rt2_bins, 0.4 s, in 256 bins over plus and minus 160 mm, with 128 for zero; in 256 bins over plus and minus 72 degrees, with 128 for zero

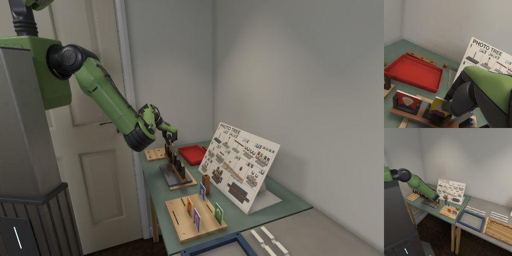R 394 -391 173, 15 4 -99, 36 -93 2, 0, tips 15 39 124, 17 52 125, 7 44 70, -10 38 60. Base. Camera -630 -682 558, 95 16 -28, 15 -99 -3

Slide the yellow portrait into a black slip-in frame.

0 129 128 109 128 128 128 254 128 128 128 128 128 128 128 128 128 128 128 128 128 128 128
